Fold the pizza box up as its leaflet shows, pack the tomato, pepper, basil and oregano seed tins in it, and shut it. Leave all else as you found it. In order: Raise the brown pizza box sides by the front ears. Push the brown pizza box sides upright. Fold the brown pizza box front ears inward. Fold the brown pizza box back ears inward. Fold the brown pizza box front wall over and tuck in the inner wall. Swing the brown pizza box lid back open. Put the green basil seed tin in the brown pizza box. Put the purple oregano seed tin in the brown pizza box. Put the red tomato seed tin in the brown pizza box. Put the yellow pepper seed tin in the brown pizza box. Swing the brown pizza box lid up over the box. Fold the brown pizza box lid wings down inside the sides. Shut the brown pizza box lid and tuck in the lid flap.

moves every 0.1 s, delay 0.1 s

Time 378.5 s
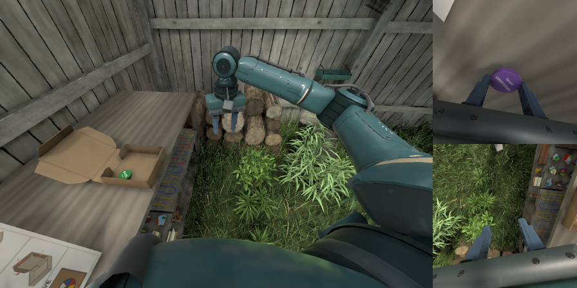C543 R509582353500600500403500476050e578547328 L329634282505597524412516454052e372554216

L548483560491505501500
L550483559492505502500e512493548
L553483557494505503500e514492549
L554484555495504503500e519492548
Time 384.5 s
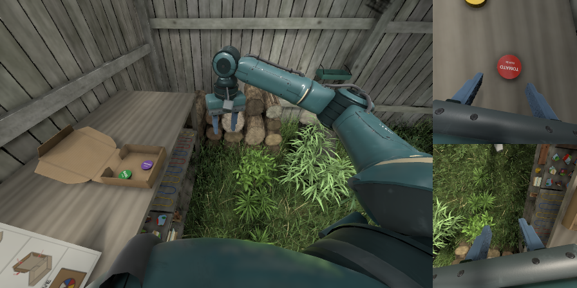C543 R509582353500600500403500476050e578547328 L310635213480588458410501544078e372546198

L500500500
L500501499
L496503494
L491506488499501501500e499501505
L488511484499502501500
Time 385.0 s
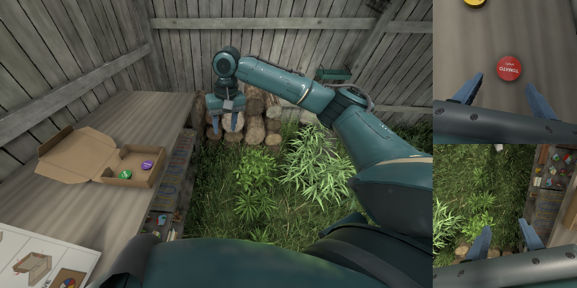C543 R509582353500600500403500476050e578547328 L309636211480588458410501544078e372547198

L488514483499502501500
L491516485499502501500
L493515489
L496509495
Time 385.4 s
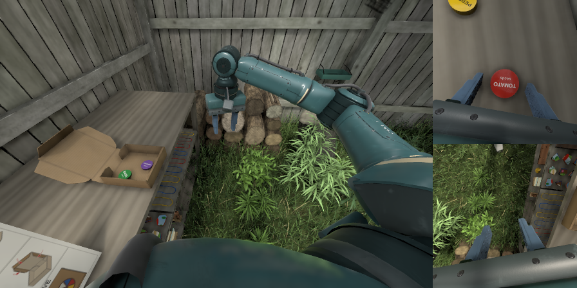C543 R509582353500600500403500476050e578547328 L305642205478587457412500547078e372549201

hold
L500500500
hold
L500500500500500500460
L500501500500500500460
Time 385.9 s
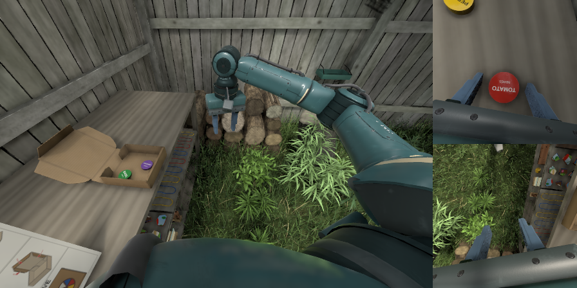C543 R509582353500600500403500476050e578547328 L304643203477587457412500547078e372551202

L500500500500500500460
L500500500500500500460
L500500500500499500460
L500500500500500500490
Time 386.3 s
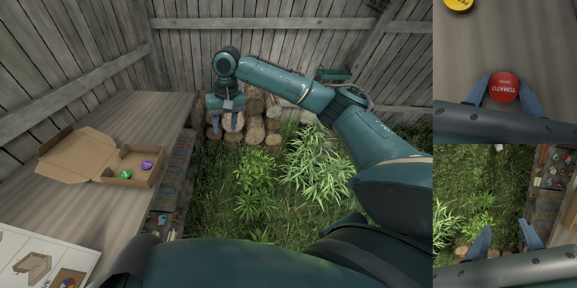C543 R509582353500600500403500476050e578547328 L304644203477587457412500547052e372551202

L500499501500500500490
L501490504500501499490
L503481508500502498500
L508477517499505496500
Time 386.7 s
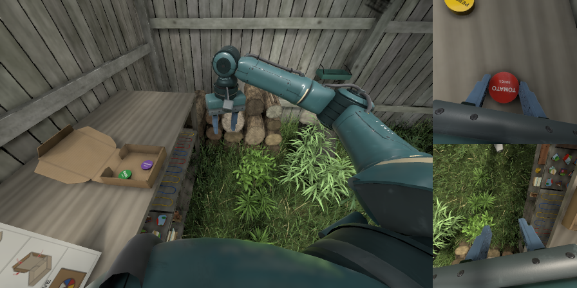C543 R509582353500600500403500476050e578547328 L305641205478588457412501547052e372550202

L512479527499508495500
L515482538498511494500
L518484546498513494500
L521486553498516494500
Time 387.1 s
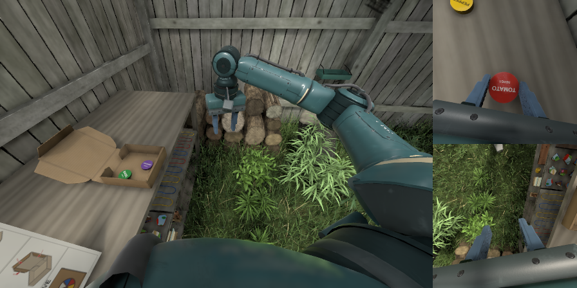C543 R509582353500600500403500476050e578547328 L310632217479588458419508558052e372546199

L524487557498518493500
L526488561498519494500e498497522
L528489564499519494500e498496528
L531489567500521495500e499496529
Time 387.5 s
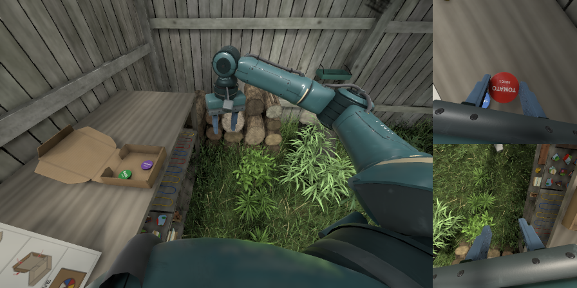C543 R509582353500600500403500476050e578547328 L320627241476589462438516577052e371545205

L535489569500522495500e500497533
L537488571501522496500
L539489572501522497500
L542490572502522498500
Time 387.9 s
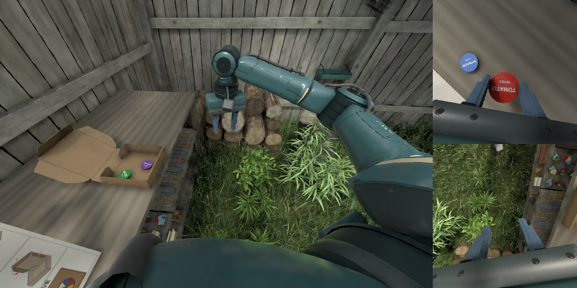C543 R509582353500600500403500476050e578547328 L335622270471591471466519592052e371542219

L544491573502522498500
L545491572503523498500
L547491572504523499500e516498544
L548492570504523500500e520496545
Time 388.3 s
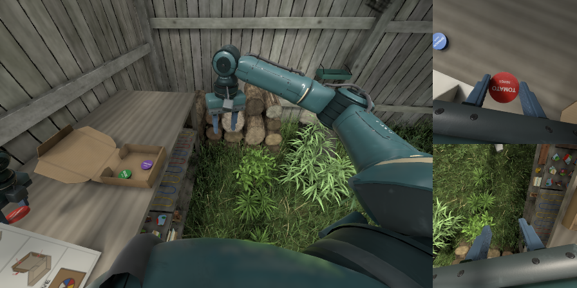C543 R509582353500600500403500476050e578547328 L353618301466593484498517599052e375543236

L548493568504523500500
L548496566505523500500
L549499565506524500500
L548502562506524501500
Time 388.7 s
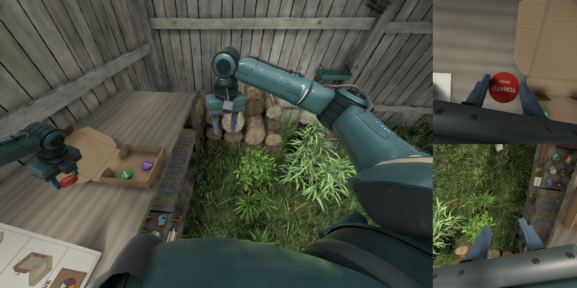C543 R509583353500600500403500476050e578547328 L374617329464593501530511595052e385544255

L547505560507525501500
L542512555507525502500e531510528
L537518551507524502500e532513524
L531527544507523502500e531520520
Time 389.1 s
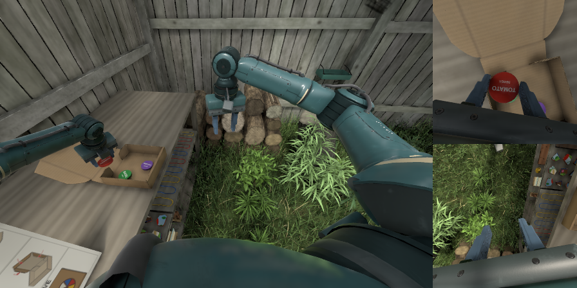C543 R509582353500600500403500476050e578547328 L393620353467592522562504578052e398547269

L523534535507519502500e530525516
L515538524506514502500
L508539515504510502500
L502534506502505502500
